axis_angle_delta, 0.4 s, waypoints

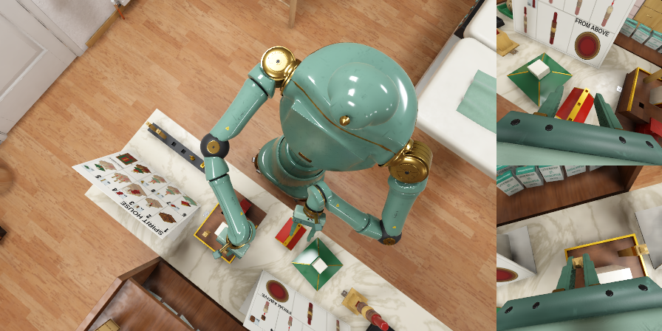R 614 -22 993, 49 1 -87, 1 -100 -1, 15. L 394 165 1003, 70 25 -67, 34 -94 0, 58. Base. Camera 449 -44 2166, -12 -10 -99, -61 79 0

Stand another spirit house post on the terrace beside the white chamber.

right position: 0.0 0.0 -1.0; rotation: -0.90 0.43 0.00 0.3; gripper: 0.0
left position: 0.0 0.0 0.0
base: 0.0 0.0 0.0
